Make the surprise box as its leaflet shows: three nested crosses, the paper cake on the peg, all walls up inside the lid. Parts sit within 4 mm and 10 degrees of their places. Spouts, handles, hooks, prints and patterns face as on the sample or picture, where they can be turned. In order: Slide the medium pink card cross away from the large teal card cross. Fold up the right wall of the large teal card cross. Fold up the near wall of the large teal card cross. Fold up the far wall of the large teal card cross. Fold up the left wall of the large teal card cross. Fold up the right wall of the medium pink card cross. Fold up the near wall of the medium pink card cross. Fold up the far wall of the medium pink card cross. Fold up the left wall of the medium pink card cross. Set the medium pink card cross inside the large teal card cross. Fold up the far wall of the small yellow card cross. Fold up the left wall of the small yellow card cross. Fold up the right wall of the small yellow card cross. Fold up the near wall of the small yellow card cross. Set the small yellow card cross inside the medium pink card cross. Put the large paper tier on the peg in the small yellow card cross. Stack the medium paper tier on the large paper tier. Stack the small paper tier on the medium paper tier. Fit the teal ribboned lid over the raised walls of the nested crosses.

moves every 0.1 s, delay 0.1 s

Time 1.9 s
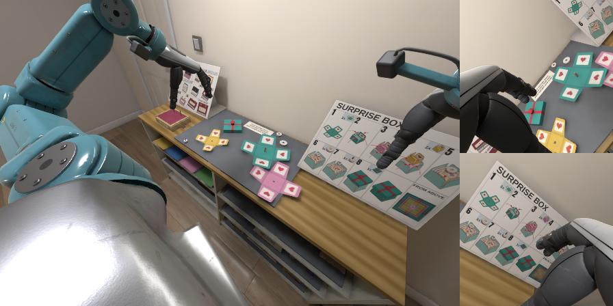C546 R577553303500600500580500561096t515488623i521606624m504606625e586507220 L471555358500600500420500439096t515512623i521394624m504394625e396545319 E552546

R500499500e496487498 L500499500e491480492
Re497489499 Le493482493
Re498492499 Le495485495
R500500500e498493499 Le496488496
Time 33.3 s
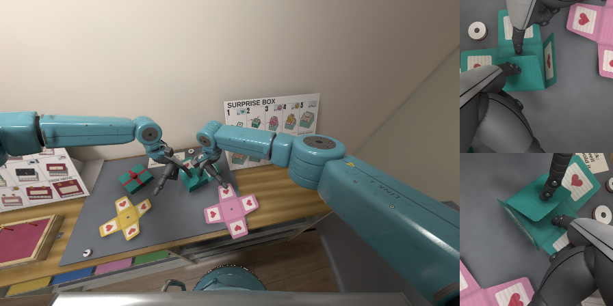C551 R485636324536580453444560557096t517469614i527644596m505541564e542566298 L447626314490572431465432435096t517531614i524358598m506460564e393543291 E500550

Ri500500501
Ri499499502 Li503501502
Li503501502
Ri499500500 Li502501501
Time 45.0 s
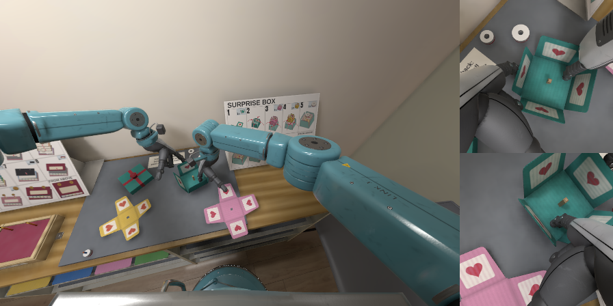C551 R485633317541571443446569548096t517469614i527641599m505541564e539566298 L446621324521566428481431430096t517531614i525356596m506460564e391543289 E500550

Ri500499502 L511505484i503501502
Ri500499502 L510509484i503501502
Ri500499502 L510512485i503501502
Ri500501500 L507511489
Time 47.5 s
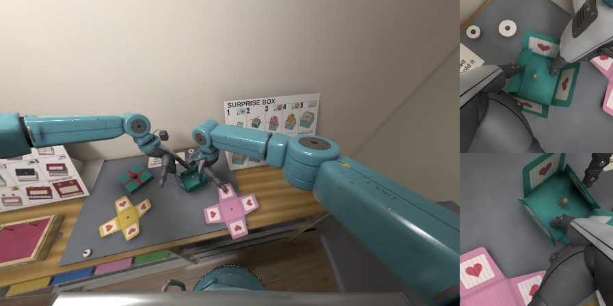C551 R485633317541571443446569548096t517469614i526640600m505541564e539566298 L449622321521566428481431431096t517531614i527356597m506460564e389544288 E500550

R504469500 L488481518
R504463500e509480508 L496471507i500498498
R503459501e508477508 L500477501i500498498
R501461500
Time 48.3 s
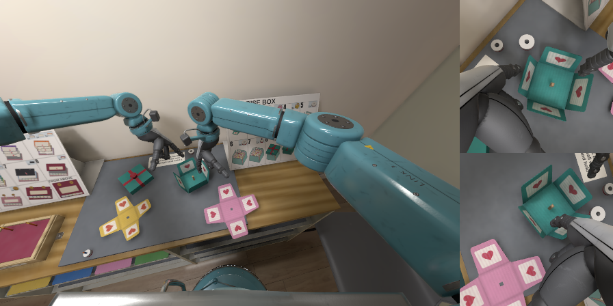C551 R487611317542570442448571547096t517469614i527641599m505541564e544555302 L444612328521566428481431431096t517531614i526357598m506460564e390540289 E500550

Li500498498
R503502496500498500500 L503500496500502501500i500498498
R511504489500495501500 L508499490500505502500
R520507481501492501500 L515498483499509503500
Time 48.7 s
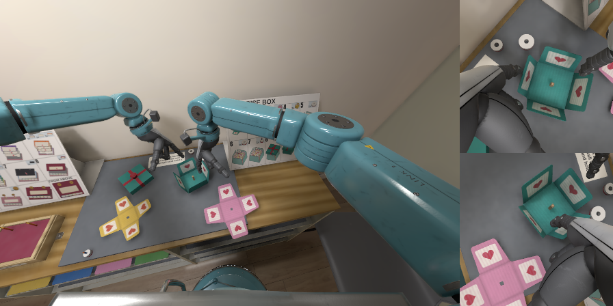C551 R487611317543570442447571547096t517469614i526641599m505541564e544555302 L445612327520566428480430431096t517531614i526357598m506460564e391540289 E500550

R527509475502490502500 L521497477499513504500i500499498
R531510470502488502500 L525497473499516505500
R533511467501486502500 L527497471498517506500e519491513
R533511467501485502500 L528497471498517506500i500499498e522490514
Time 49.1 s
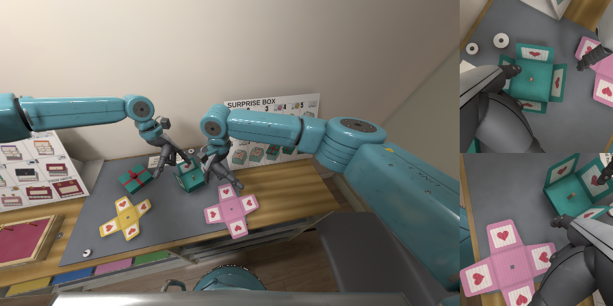C551 R497615307548572450440569541096t517469614i526641599m505541564e559559302 L452611318504566425473429435096t517531614i526357598m506460564e393538291 E500550

R533511467501486502500 L529496471498517506500i500498498
R532511467501486502500 L529497471498517505500i500498498
R532511467501486502500e532503492 L530497472498517505500
R532511468501486502500 L528497475498517505500i501499498
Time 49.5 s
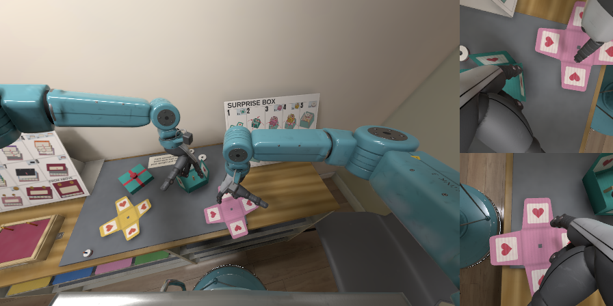C551 R511620294555575463430566529096t517469614i526641599m505541564e574562300 L462610306480564426464424445096t517531614i526357598m506460564e403535297 E500550

R531511468502486502500 L523499480498517506500i501499498
R528511471502485502500 L519509484499514505500
R523509478502485502500 L517523485499509503500i500498498
R519510483501488501500 L513533488499504501500i500498498e520517506
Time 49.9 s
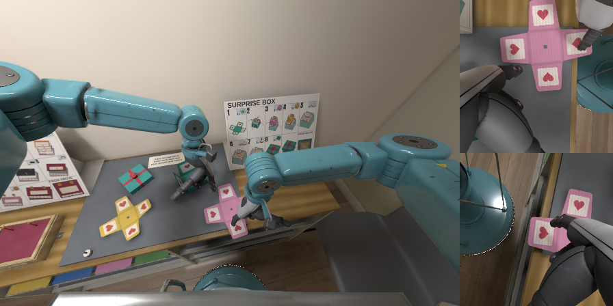C551 R524624282559578478423563515096t517469614i526641599m505541564e586564295 L471610298458560432459420456096t517531614i527358599m506460564e416534302 E500550

R516512483500493500500 L507534494500502500500
R512510485500497500500 L501526498i500499498
R506505492 L499513500i500499498
hold
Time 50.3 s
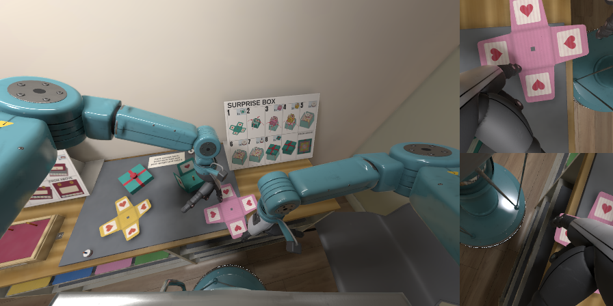C551 R531629275560579486421561507096t517469614i526641599m505541564e592566292 L475623294454558433458419458096t517531614i527357597m506460564e423541304 E500550

Li500498498
Li500498498
R499501500 L500501500
R500509501 L501508499i500499498
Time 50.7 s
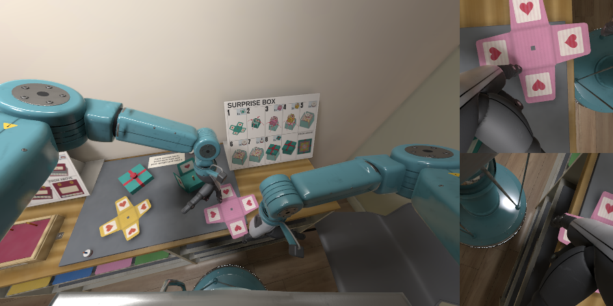C551 R531629274560579486421561507096t517469614i526641599m505541564e592566291 L475624295454559433458420458096t517531614i527357597m506460564e423542304 E500550

R500516502 L501516498i500499498
R499517504 L500518498
R498514506 L500515498i500498498
R497508509 L500509499i500498498
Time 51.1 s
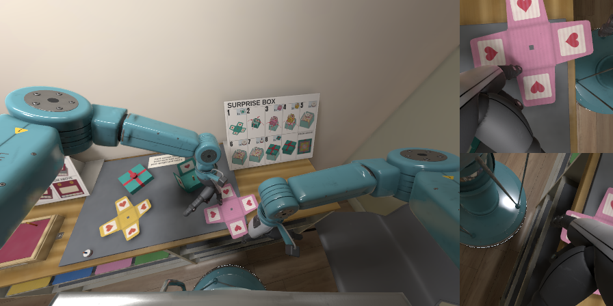C551 R531634275560578486422562507096t517469614i526641599m505541564e592568291 L475629294454559433458420458096t517531614i526358599m506460564e424545304 E500550

R497502510 Li501499498
R497498508 Li502499498
R498495506 Li502499498
R498492506i496501499 Li503498498
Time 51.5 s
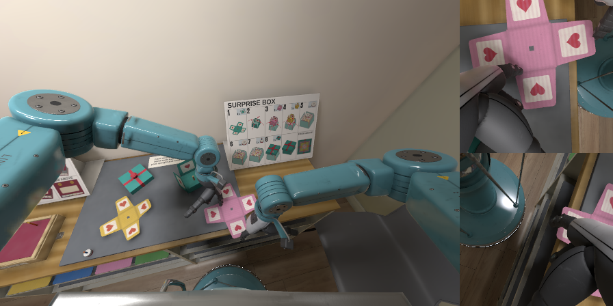C551 R530636278560578486421562506096t517469614i529640600m505541564e591569291 L475630294456561434457421456096t517531614i526360600m506460564e423546304 E500550

R498489508i497501499 L499504498i503497496
R497487511i497502498
R496485514 Li503497496
R495485517501501500500i497503497
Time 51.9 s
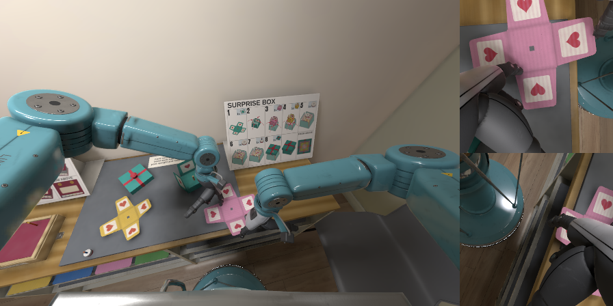C551 R529631281560579486421561505096t517469614i530640600m505541564e590565293 L475630294456561434457421456096t517531614i526360600m506460564e423546304 E500550

R494488518i497503497
R494491520i497503497
R494493520i497502498e493491507 Li503498498
R495496519i497501499
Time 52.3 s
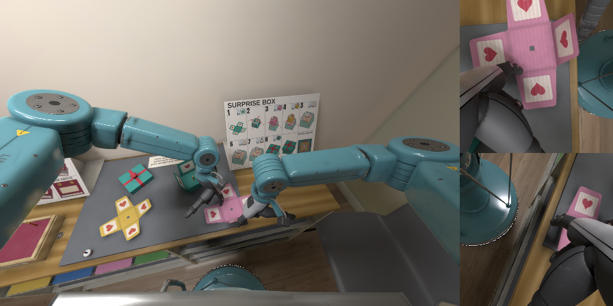C551 R527627287560579486421561506096t517469614i527642598m505541564e589563294 L475630294456561434457422456096t517531614i527360600m506460564e423546304 E500550

R495498518i499500500
R495501518i501500500
R495503517 Li502497497
R495506516i502499502
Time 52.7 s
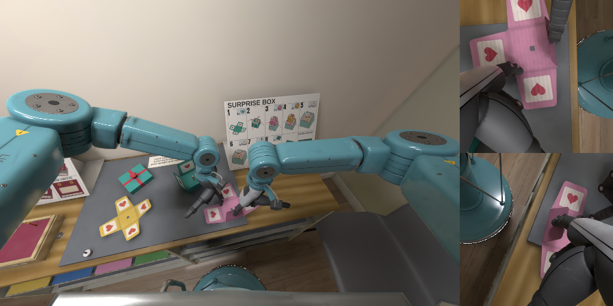C551 R525626295560579486421561506096t517469614i526643597m505541564e586561296 L475630294456561435457422456096t517531614i527360600m506460564e423546304 E500550

R495509515 Li502497496
R496511513i501499501
R497514511i499501499
R498516507 Li501499499
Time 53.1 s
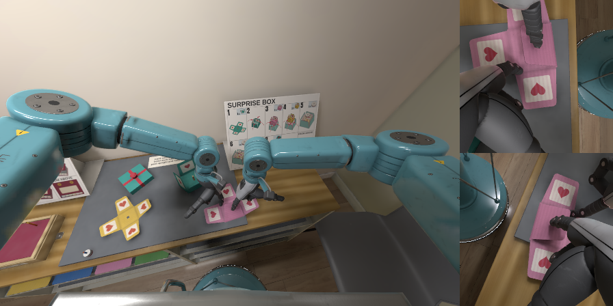C551 R523629301560579486421561507096t517469614i528642599m505541564e582563297 L475630294456561434457422456096t517531614i527360599m506460564e423546304 E500550

R499516504 Li501501501
R500510502i499501498 Li500501502
R500504501i500501498
Ri499501498 Li501501502
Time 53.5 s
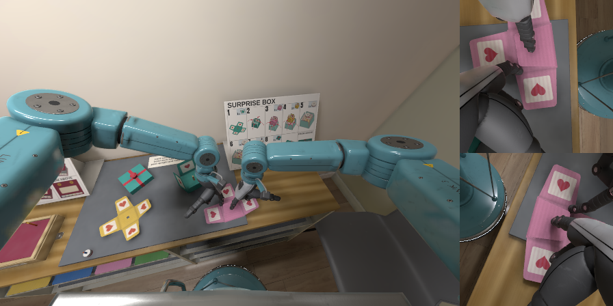C551 R522634303560579486421561507096t517469614i527643597m505541564e581565297 L475630294456561435457422456096t517531614i526360600m506460564e423546304 E500550

R500500500i498501499 Li501500500
R501493498 Li502498497
R502484496i497500500 Li503497496
R503480490i500499501
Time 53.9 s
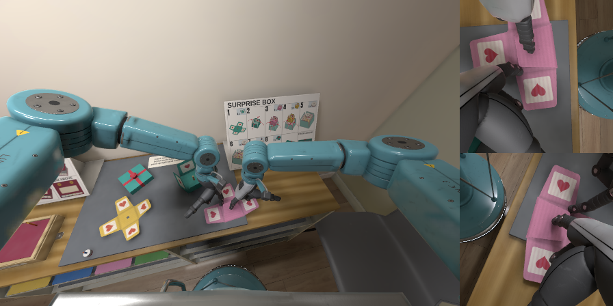C551 R523633302560579486421561507096t517469614i526644596m505541564e582565297 L476630294456562435456422456096t517531614i526361601m506460564e423546304 E500550

R504483485 Li503498498
R506488482 Li503500500
R507492481i501500500 L499502499i502501501
R506494481e508495498 L498493500i502501502
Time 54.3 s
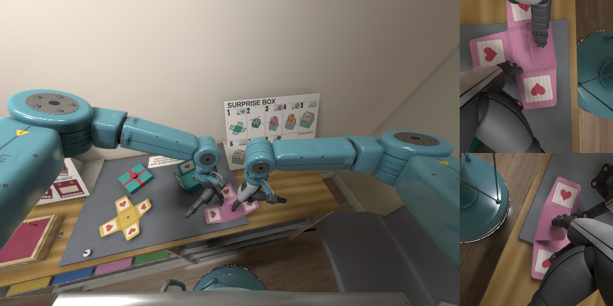C551 R524626297560579487421561507096t517469614i526643597m505541564e585562296 L475630294456561434457422456096t517531614i527360599m506460564e423546304 E500550

R505494483 L498482501
R503491490 L499470503i499500500e497480500
R502488497 L499467503i498497497e496478500
R501484502 L495478501500504500500
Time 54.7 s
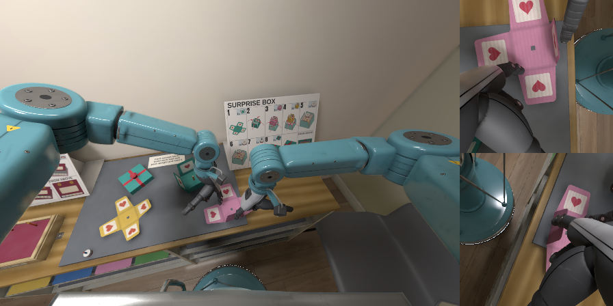C551 R526623290560579486421561507096t517469614i527643597m505541564e588560296 L475624295455559434458420457096t517531614i528361601m506460564e422542304 E500550

R500481504 L490494498502507498500i499498498
R500478507 L484504495503511497500i500498498
R501476511 L480507494504514496500
R501479517500500498500 L479507494505516496500
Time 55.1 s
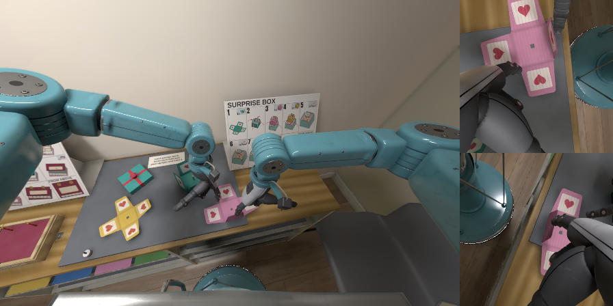C551 R527615292560579486421561507096t517469614i527643597m505541564e588556297 L471619294450562439452422459096t517531614i527358598m506460564e418537303 E500550

R501483523500500497500 L478507494506516495500
R501489527501500496500 L478508495506516495500
R501494529501500496500 L479508496506516495500
R501501529501500496500 L482507498506517496500e484496493
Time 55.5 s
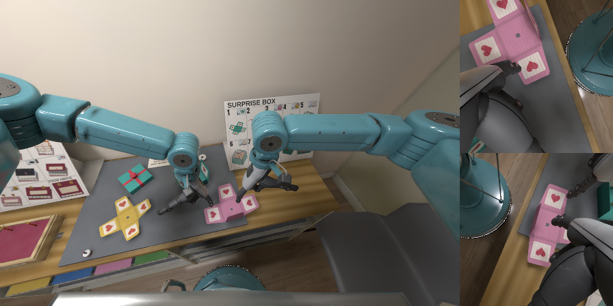C551 R527608300563577486423564507096t517469614i527643597m505541564e587551298 L461622292443570457438429466096t517531614i527356596m506460564e410537300 E500550

R501507526501500496500 L484507499505517496500
R501514520 L486506500505516496500
R501518514 L488507500505515495500
R501519507 L487509497504512496500
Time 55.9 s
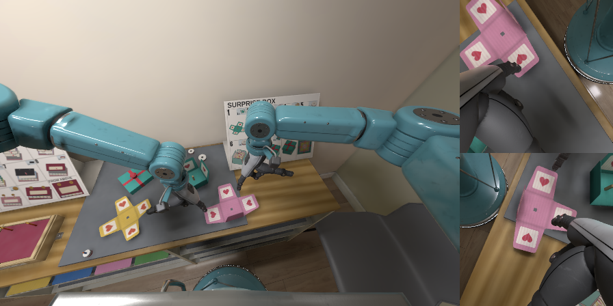C551 R528610311566574487427567508096t517469614i527643597m505541564e582551300 L454625293440576477427436477096t517531614i527356596m506460564e403536297 E500550

R501516503 L486510494502507498500
R500509500 L490507495501503499500e489508493
R500503500 L496503498
hold
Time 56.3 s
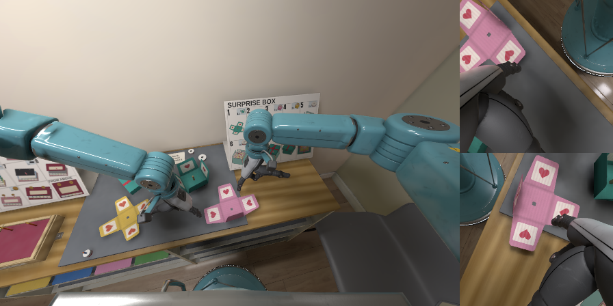C551 R528616313566574487427567508096t517469614i527643597m505541564e582554299 L449629292441580488422440484096t517531614i527356596m506460564e397539293 E500550

hold
hold
R498511500e496502501 L500505500
R497523500 L501511500
R496533499 L501515500
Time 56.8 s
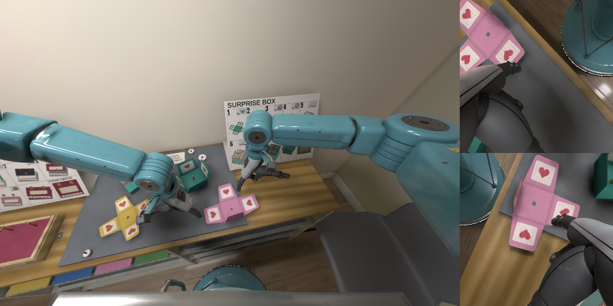C551 R528618313566574487427567508096t517469614i527643597m505541564e581555300 L449629292441580488422440483096t517531614i527356596m506460564e397539294 E500550

R496535499 L501515501
R496531499 L504511501
R497524499 L507507502
R499513499 L509503503
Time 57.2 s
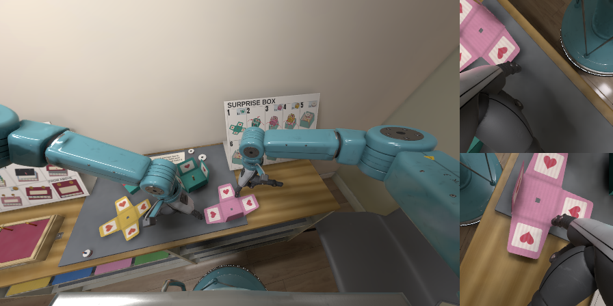C551 R526631313566574487427568508096t517469614i527643597m505541564e578561299 L450635292441580487422439484096t517531614i527356596m506460564e399543295 E500550

L509501503
Ri500501500 L507499503
R500504500 L505496502
Ri500502498 L506492503i499497497
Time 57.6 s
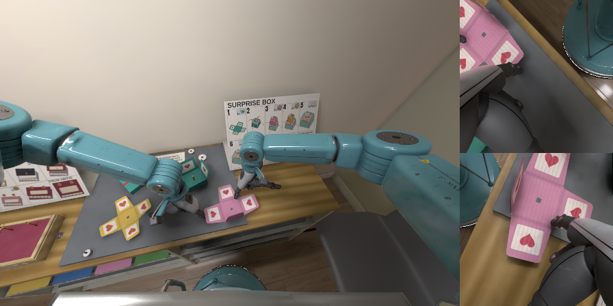C551 R526634313565575488425566508096t517469614i527642599m505541564e578563298 L453636293441580488422440484096t517531614i527360600m506460564e401544296 E500550

Ri500501498 L507489503i498497497
L510486505i497497497
Ri499501498 L514485506i496498498
Ri499503497 L516485506
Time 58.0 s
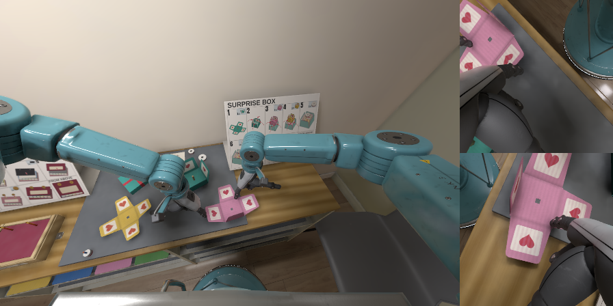C551 R526634313564576488425565508096t517469614i527641599m505541564e578563298 L456632293441580488422440484096t517531614i527360601m506460564e403542297 E500550

Ri499503496 L517488507i497499498
Ri499503496 L518491507i499499498
Ri499503496 L519493507i502499498e519495508
Ri499502498 L518496506i504497497
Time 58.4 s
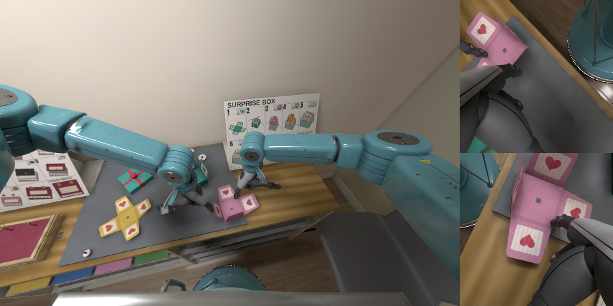C551 R526634313564576488425565508096t517469614i527642598m505541564e578563298 L462626296441580488422440484096t517531614i524360601m506460564e408540299 E500550

Ri499500501 L517498506i504497496
Ri499499502 L515501505i504497496
L515503505i502497496
Ri500502498 L515506505i500499499
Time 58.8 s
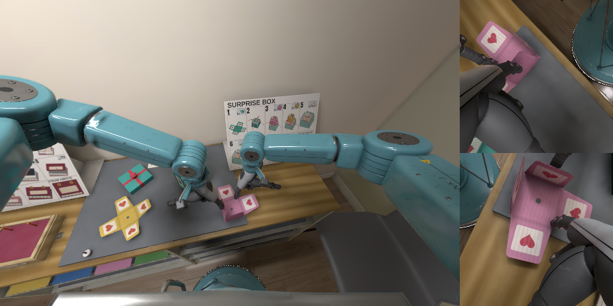C551 R526634313564576488425565508096t517469614i526641600m505541564e578563298 L470626298441580488422439483096t517531614i528357597m506460564e416540303 E500550

Ri500503497 L515509505i498501502
L513512505i496501501
Ri500501498 L510513504i496501501
Ri500501498 L506515503i497501501
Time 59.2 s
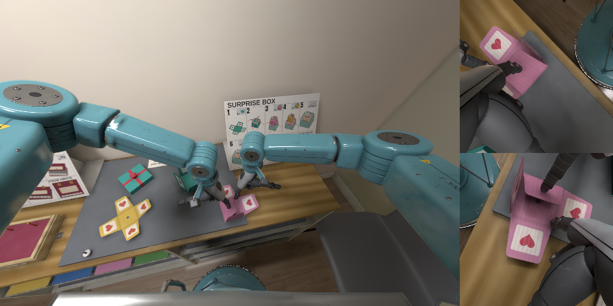C551 R526634313564576488425565508096t517469614i527642599m505541564e578563298 L476629300441580487422439484096t517531614i527357598m506460564e421543304 E500550

L503516502
Ri499503497 L501511501i501501502
R501503499i499503496 Li503501501
Ri499503496 L500503500i503500499
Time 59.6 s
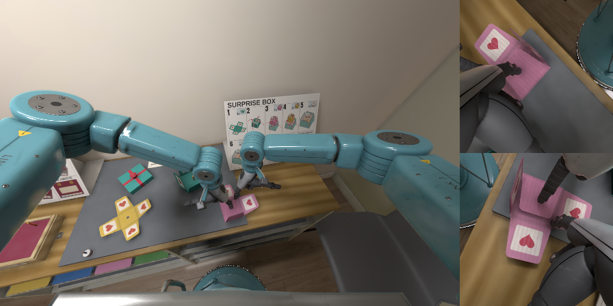C551 R526634313564576488425565508096t517469614i527642599m505541564e578563298 L478634300441580488422440483096t517531614i525359599m506460564e423546304 E500550

Ri500503496 L499501499i504497496
Ri500502498 L497493498i504497497
Ri500501500 L495484498i503499499e498486500
Ri500500501 L491480498i499500500
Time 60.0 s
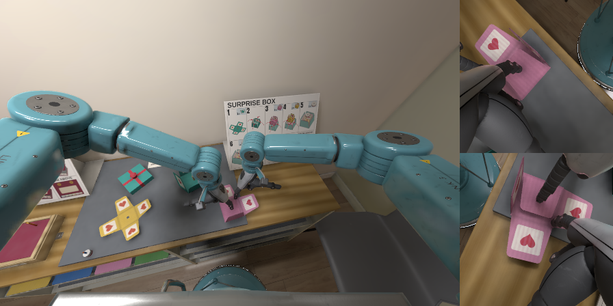C551 R526634313564576488425565508096t517469614i526642598m505541564e578563298 L477633300441580488422440483096t517531614i528357596m506460564e422546304 E500550

Ri500501500 L485483496500500501500
Ri500501498 L481488494i498500500
R501501500 L480492494
R502492500 L481494495
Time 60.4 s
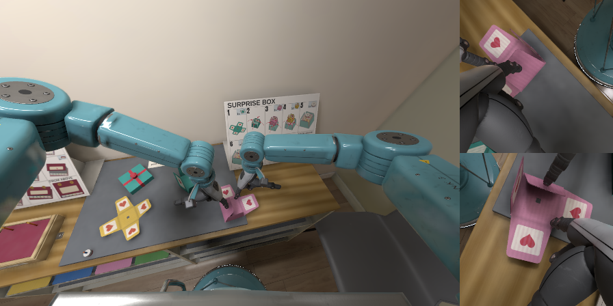C551 R526634313564575488425566508096t517469614i527642599m505541564e578563298 L472626299441580488422440483096t517531614i528357597m506460564e417540303 E500550

R503481500i500502498 L483494495
R504470501i500502498 L490493497
R505467500 L496492499
R507478498499503499500i500501498 L500490501
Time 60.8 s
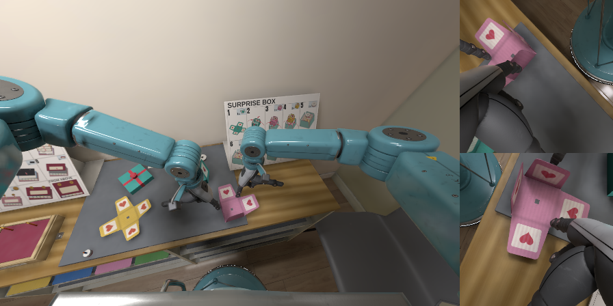C551 R527627313566574487426567508096t517469614i527642599m505541564e580560299 L465624297441580488422439483096t517531614i527357597m506460564e410538300 E500550

R510492496498507500500i500501498 L500488502
R513501493497512500500 L501486504
R516504491497514501500i500502498e519500493 L501485505
R518505489497516501500i500502498 L502486508498500502500
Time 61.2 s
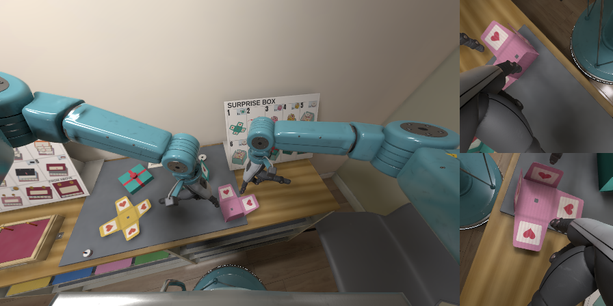C551 R531622311564574480427567513096t517469614i526641600m505541564e584558298 L465619297441580488422439483096t517531614i527357597m506460564e409535300 E500550

R518504489497517501500 L503487512496500503500
R517504489497517501500i500501498 L505489516495501504500e513493504
R516504489497517502500i500501498 L505493518495501505500e518495506
R514504489497517502500 L504497516495501505500
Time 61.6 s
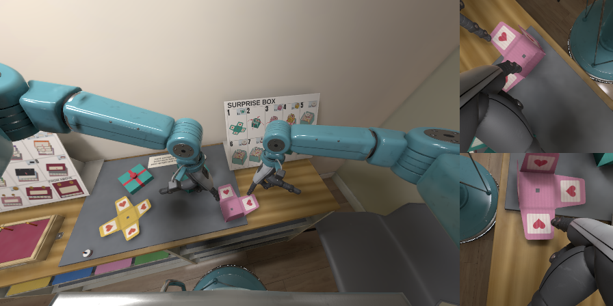C551 R538624306557574463431567527096t517469614i526643598m505541564e593558293 L466613302438577485424436486096t517531614i527357597m506460564e412532301 E500550

R512504490496516501500i500502498 L504500514496500505500
R508502491496516501500i500502498 L503504512497500503500
R507503491497516501500 L502508509
R511506493498512501500i500501498 L501510505
